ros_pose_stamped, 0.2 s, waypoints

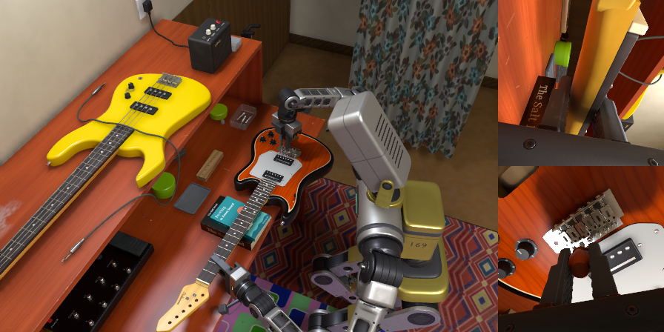R 354 -382 98, 2 6 -100, -77 64 2, 17. L 518 145 85, 78 -63 -1, -3 -5 100, 22. Base. Camera 263 916 1368, 12 -67 -73, -99 -15 -3
right_pose: {position: {x: 0.3536, y: -0.3816, z: 0.0980}, orientation: {x: -0.423, y: 0.905, z: 0.021, w: 0.021}}
right_gripper: {position: 0.0174}
left_pose: {position: {x: 0.5181, y: 0.1449, z: 0.0853}, orientation: {x: 0.650, y: 0.289, z: 0.322, w: 0.624}}
left_gripper: {position: 0.0221}
base: {forward: 0.0000, left: 0.0000, turn_left: 0.000}

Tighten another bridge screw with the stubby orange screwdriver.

right_pose: {position: {x: 0.3528, y: -0.3796, z: 0.0960}, orientation: {x: -0.170, y: 0.985, z: 0.026, w: 0.011}}
right_gripper: {position: 0.0099}
left_pose: {position: {x: 0.5181, y: 0.1450, z: 0.0813}, orientation: {x: 0.650, y: 0.290, z: 0.320, w: 0.625}}
left_gripper: {position: 0.0000}
base: {forward: -0.0001, left: 0.0000, turn_left: 0.001}
